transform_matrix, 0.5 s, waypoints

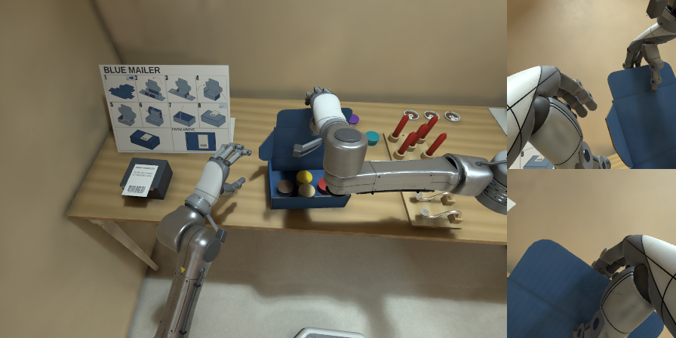R 689 202 248, 59 7 -81, 80 10 59, 62, tips 12 12 134, 25 90 135, 7 90 135, -12 90 132. L 547 375 182, 70 -50 -51, -57 2 -82, 64, tips 12 -11 134, 25 -91 135, 6 -91 135, -11 -92 132. Base. Camera 139 299 743, 58 7 -81, 10 -99 -1
right matrix: -0.124 0.799 0.589 0.689 0.992 0.101 0.072 0.202 -0.002 0.593 -0.805 0.248; gripper: 0.062; thumb: 0.012 0.012 0.134; index: 0.025 0.090 0.135; middle: 0.007 0.090 0.135; ring: -0.012 0.090 0.132
left matrix: -0.420 -0.574 0.703 0.547 -0.866 0.023 -0.499 0.375 0.271 -0.818 -0.507 0.182; gripper: 0.064; thumb: 0.012 -0.011 0.134; index: 0.025 -0.091 0.135; middle: 0.006 -0.091 0.135; ring: -0.011 -0.092 0.132
base: 0.000 0.000 0.000

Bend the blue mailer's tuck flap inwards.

right matrix: -0.122 0.394 0.911 0.691 0.992 0.045 0.114 0.202 0.004 0.918 -0.397 0.227; gripper: 0.061
left matrix: -0.420 -0.575 0.703 0.548 -0.867 0.023 -0.499 0.374 0.270 -0.818 -0.507 0.182
